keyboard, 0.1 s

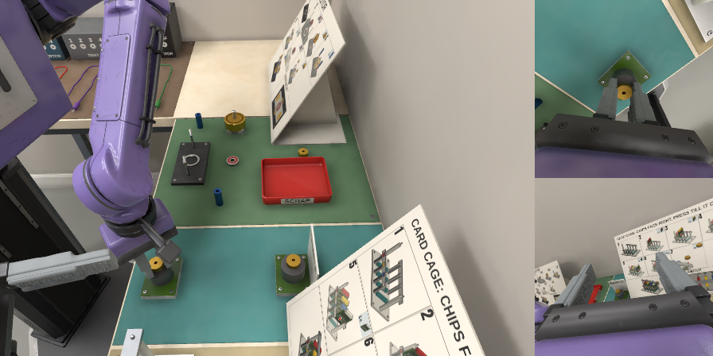R -133 271 103, 95 8 29, 26 26 -93, 94. L -199 522 304, 0 100 0, -81 0 -59, 23. Base. Camera 1380, -1 72 69, 100 2 0

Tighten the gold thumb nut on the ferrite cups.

L> e12 x10
